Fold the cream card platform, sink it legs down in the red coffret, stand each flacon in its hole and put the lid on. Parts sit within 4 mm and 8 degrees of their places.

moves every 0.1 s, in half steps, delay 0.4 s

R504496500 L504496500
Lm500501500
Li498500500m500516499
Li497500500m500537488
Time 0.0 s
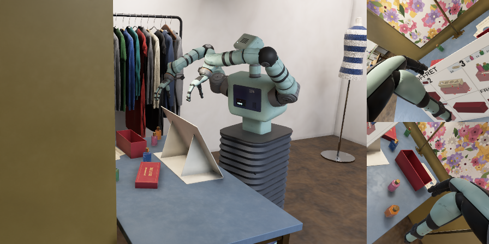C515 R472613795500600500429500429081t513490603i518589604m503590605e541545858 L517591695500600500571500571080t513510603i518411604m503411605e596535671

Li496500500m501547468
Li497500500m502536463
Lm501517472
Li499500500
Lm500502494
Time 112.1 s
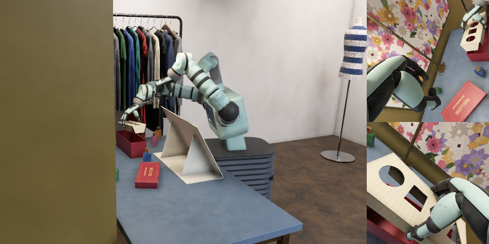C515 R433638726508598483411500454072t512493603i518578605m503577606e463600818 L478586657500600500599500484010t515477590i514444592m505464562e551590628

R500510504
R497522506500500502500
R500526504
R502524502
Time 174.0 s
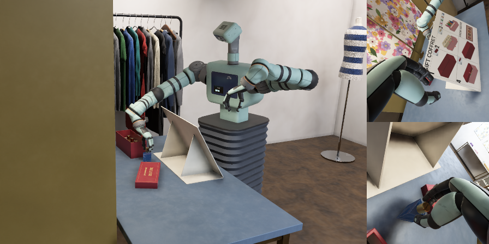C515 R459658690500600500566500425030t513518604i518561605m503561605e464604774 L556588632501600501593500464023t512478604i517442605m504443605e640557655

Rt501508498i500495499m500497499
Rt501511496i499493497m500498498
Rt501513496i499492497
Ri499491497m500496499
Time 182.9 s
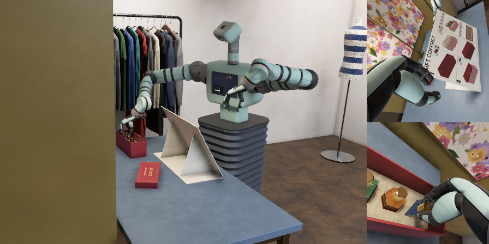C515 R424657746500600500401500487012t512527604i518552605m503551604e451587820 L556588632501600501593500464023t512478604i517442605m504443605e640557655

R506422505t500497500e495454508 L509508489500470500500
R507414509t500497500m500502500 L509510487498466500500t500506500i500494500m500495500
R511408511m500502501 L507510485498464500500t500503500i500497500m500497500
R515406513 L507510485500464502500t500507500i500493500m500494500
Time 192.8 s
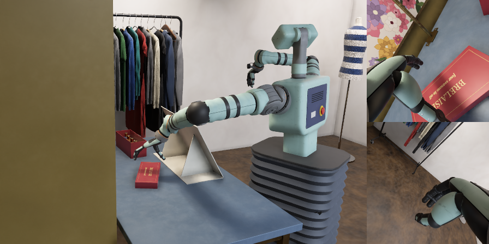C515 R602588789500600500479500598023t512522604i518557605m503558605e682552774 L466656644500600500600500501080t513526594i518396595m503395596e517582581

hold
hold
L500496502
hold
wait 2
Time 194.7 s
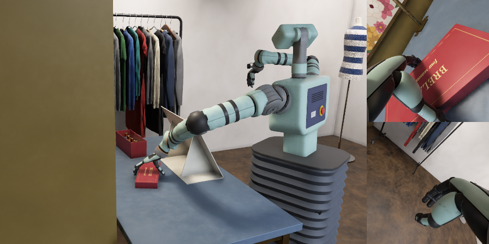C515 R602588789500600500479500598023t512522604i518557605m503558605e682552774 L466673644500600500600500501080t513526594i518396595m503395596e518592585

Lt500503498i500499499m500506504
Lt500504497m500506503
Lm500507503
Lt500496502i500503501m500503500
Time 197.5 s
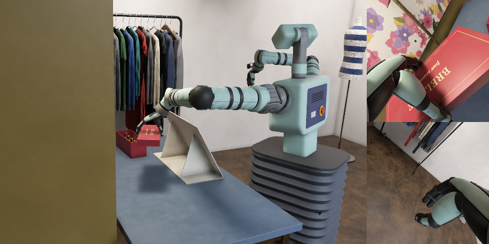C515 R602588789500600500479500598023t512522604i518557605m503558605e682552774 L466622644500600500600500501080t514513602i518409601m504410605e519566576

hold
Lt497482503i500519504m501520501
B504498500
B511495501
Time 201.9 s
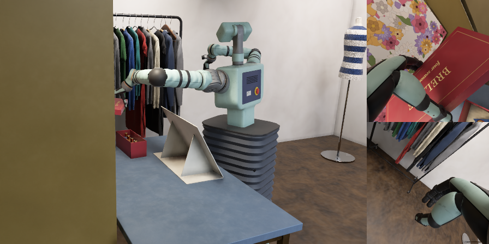C515 R542588895500600500473500596023t512522604i518557605m503558605e623552884 L409615746491599507600510498080t513513602i518408601m504409605e472564677

L479478532508526525500
L483478531506528523500
L485478529504528522500
L489480527502528524500
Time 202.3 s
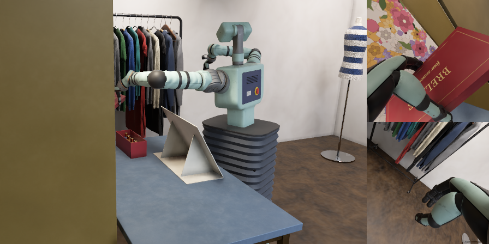C515 R542588895500600500473500596023t512522604i518557605m503558605e623552884 L400611754475595518594528481080t513513602i518408601m504409605e472566677

L494482525502530522500
L498484526500530520500
L502486524498528522500t498481503m500521501
L506488523498528522500
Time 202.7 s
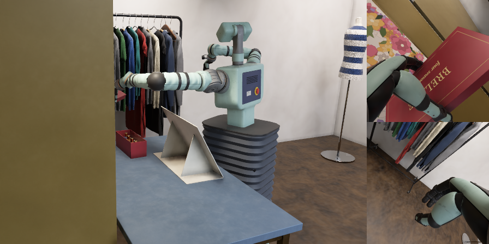C515 R542588895500600500473500596023t512522604i518557605m503558605e623552884 L396607761464589527582545463080t513513602i518408601m504409605e471569678

L508490521498530520500
L510492519496530518500
L512494517494530518500
L516496518492530517500
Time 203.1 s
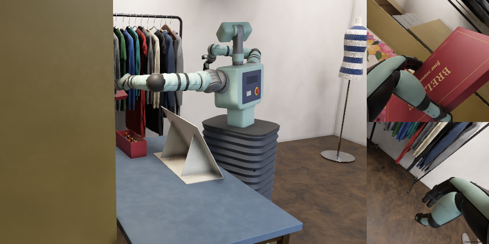C515 R542588895500600500473500596023t512522604i518557605m503558605e623552884 L395604767457583535563556446080t513513602i518408601m503409605e471570679

L519500514493530515500
L519504512493530515500
L523506510491532515500
L525508506489532513500
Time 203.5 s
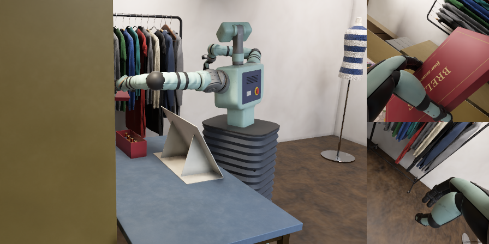C515 R542588895500600500473500596023t512522604i518557605m503558605e623552884 L397603772454578543540561431080t513513602i518408601m503409605e470569680

L526512502489530513500
L526514502489530511500
L526516500487532511500
L526520497487532511500i499522504m501521501
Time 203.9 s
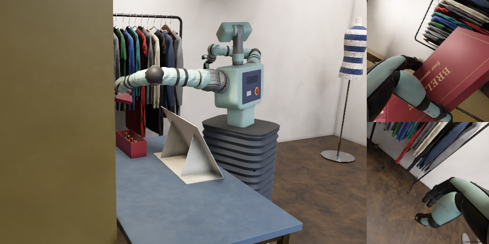C515 R542588895500600500473500596023t512522604i518557605m503558605e623552884 L401604775456576548514559421080t513513602i518408601m503409605e469563683

L529522493485530509500
L529522489485530507500
L532522485485532507500
L530524483483532506500
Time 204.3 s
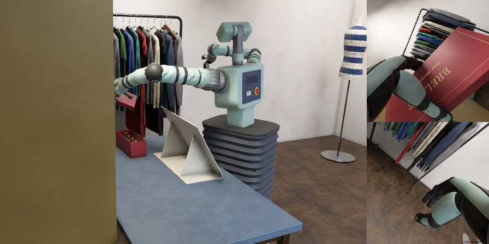C515 R542588895500600500473500596023t512522604i518557605m503558605e623552884 L406609775461576551489551415080t513513602i518408601m503409605e468560686

L528526479482530504500
L529526475482530502500
L529526471482530500500
L527526466480530500500
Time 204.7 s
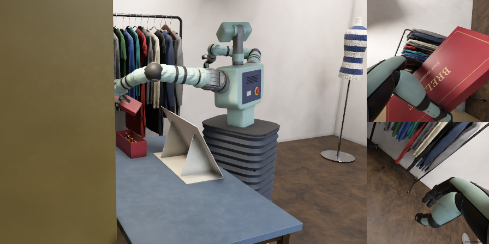C515 R542588895500600500473500596023t512522604i518557605m503558605e623552884 L413615772468580551466540415080t513513602i518408601m504409605e467559687

L528526462480530498500
L526524460478530496500
L526522458478528496500
L526522454478528496500
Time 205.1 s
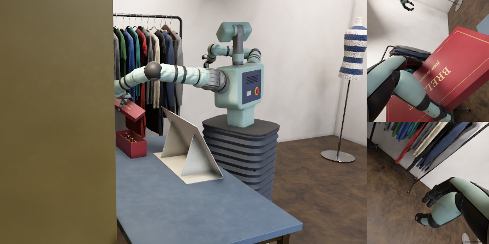C515 R542588895500600500473500596023t512522604i518557605m503558605e623552884 L419622766478586545446528421080t513513602i518408601m504409605e466559689

L525520450477526492500
L523516448475524490500
L523512446473522487500
L523508444473522487500
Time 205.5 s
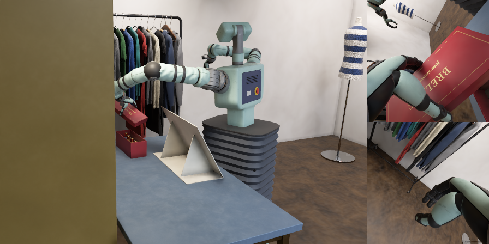C515 R542588895500600500473500596023t512522604i518557605m503558605e623552884 L425628757489593535429517431080t513513602i518408601m504409605e466559691

L521504444475520486500
L521500448475516486500
L518498458479512488500
L513498471487510491500
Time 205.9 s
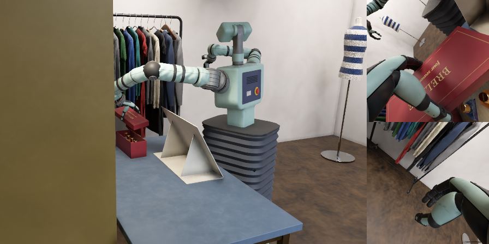C515 R542588895500600500473500596023t512522604i518557605m503558605e623552884 L430632744502598517419512443080t513513602i518408601m504409605e465558694

L507498487492506495500
hold
L504496498
hold
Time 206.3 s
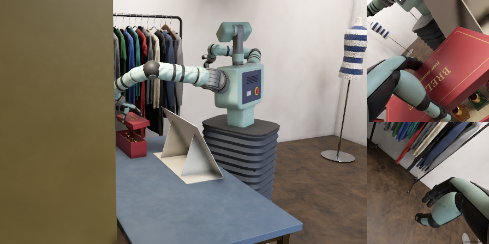C515 R542588895500600500473500596023t512522604i518557605m503558605e623552884 L434633733513599500414511450080t513513602i518408601m504409605e464558696

hold
hold
hold
L502498500
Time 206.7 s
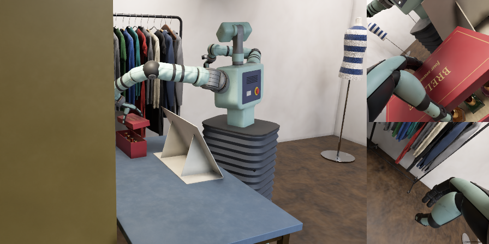C515 R542588895500600500473500596023t512522604i518557605m503558605e623552884 L435633732514599498413511452080t513513602i518408601m504409605e464558697

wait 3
L493516491
L483534486
L481542486502500500500
L483542486
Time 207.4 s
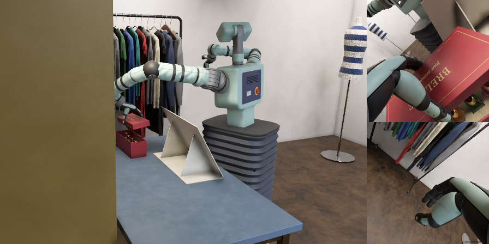C515 R542588895500600500473500596023t512522604i518557605m503558605e623552884 L435633732514599498413511452080t513513602i518408601m504409605e464558697

L491536491
L498530496
L502520498
L504510500
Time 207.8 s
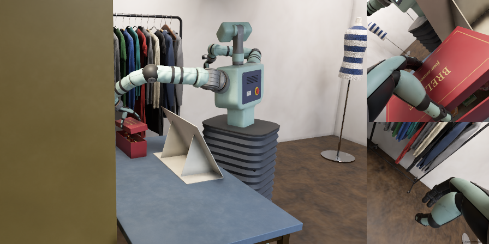C515 R542588895500600500473500596023t512522604i518557605m503558605e623552884 L432640730514599498413512452080t513513602i518408601m504409605e462564700

L508504499
L510500497
L510496497e502490498
L510496497e500492500
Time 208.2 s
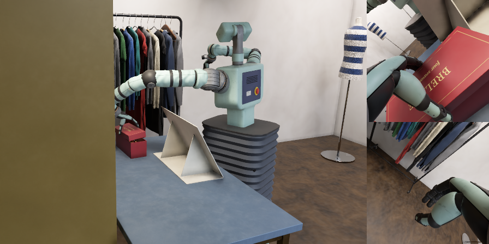C515 R542588895500600500473500596023t512522604i518557605m503558605e623552884 L430648728514599499413512452080t513513602i518408601m504409605e461570703

L508498497502500502500
L506502497506498505500
L506504497508500505500
L504504496506500505500
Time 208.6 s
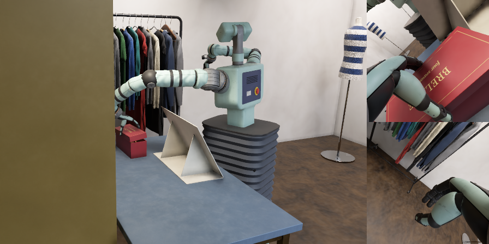C515 R542588895500600500473500596023t512522604i518557605m503558605e623552884 L431649728514599499413512452080t513513602i518408601m504409605e462569702

L506502501501500506500
L506502503497500510500
L506500505495500512500
L504500502495500512500
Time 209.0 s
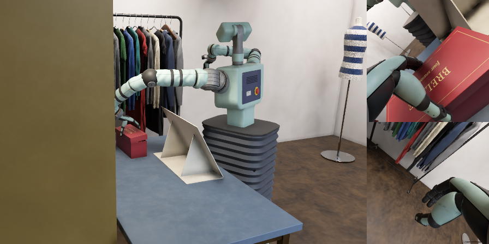C515 R542588895500600500473500596023t512522604i518557605m503558605e623552884 L432650728511599502413511452080t513513602i518408601m504409605e462568699

L502504502495500510500
L500508500495500508500
L498512500
L498510498
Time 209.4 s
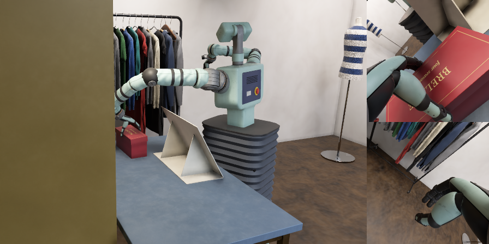C515 R542588894500600500473500596023t512522604i518557605m503558605e623552884 L433651728505600501413505452080t513513602i518408601m504409605e463566697

L500510498
L502510498
L502508498
L502506498
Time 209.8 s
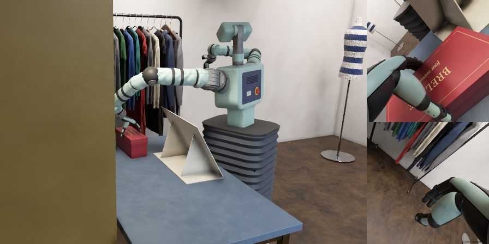C515 R542588895500600500473500596023t512522604i518557605m503558605e623552884 L432653728500600498412499452080t514513602i518408601m504408605e463566697

L500504500
L500502500
hold
L502500498
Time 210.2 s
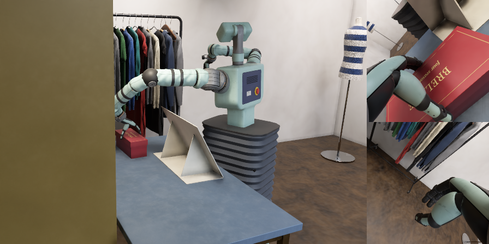C515 R542588895500600500473500596023t512522604i518557605m503558605e623552884 L432656728500600498412499452080t514514602i518407600m504408605e463568697

hold
hold
L502496498
hold
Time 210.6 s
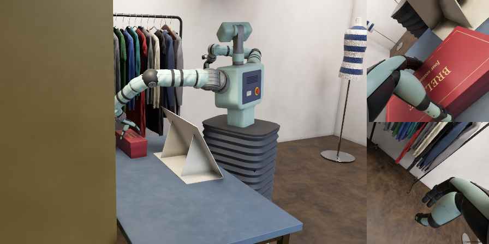C515 R542588895500600500473500596023t512522604i518557605m503558605e623552884 L432656728500600498412499452080t514514602i518407600m504408605e462568698

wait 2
L502498500t498481503i500520504m500519501
Lt498493502i500508503m500508501
Lt500501500i500499500m500499500
Lt500501499i500499499m500499499
L502498498t500501499i500500499m500499499
Lt500500499i500499499m500498499
Lt500504497i500496497m500496497
Lt501510494i500488492m500489492
Lt499508495i500487492m500491493
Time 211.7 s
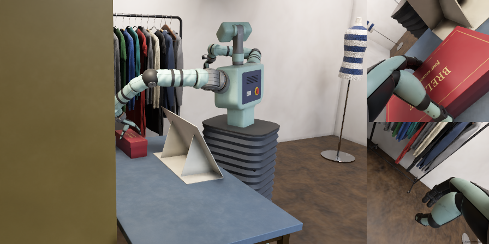C515 R542588895500600500473500596023t512522604i518557605m503558605e623552884 L432656728500600498412499452080t514517601i518404600m504406605e463568698

Lt497504497i500493496m500495496
Lt498500499i500499500
Li500503503
L502496500i500504503
